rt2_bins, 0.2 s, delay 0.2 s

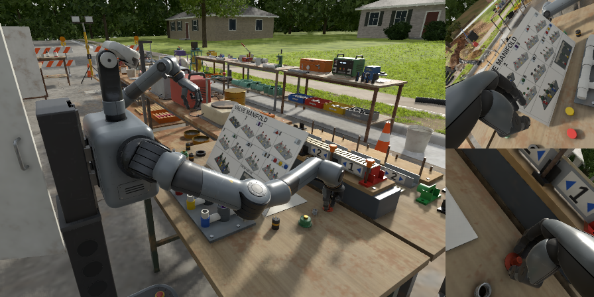R 742 -337 23, -1 1 -100, 94 34 -1, 24, tips 17 27 123, 25 67 124, 6 67 124, -13 40 67. L 462 299 331, -1 1 -100, -76 66 1, 19, tips 17 -29 124, 25 -65 124, 6 -65 125, -13 -40 67. Base. Camera -114 -903 665, 49 78 -39, 85 -53 0

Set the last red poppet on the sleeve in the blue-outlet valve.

0 128 128 127 128 128 128 192 128 128 128 128 128 128 128 128 128 128 128 128 128 128 128 128 128 128 202 128 128 128 128 128 128 128 128 128 128 128 128 128 128 128
